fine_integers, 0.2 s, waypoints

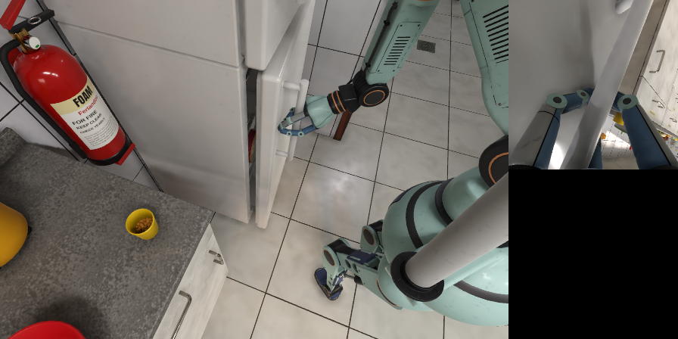R 386 232 881, 30 76 -58, -93 38 1, 0, tips 0 -6 146, 5 4 147, -5 3 146. Camera -58 523 1510, 47 -21 -86, -41 -91 0
38608,23186,88051,-12651,18867,6617,0,0,-582,14589,530,362,14687,-545,348,14640

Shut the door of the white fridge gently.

39152,23837,88062,-12648,18858,6612,1530,0,1047,13623,-1628,-959,13050,1587,-861,13081
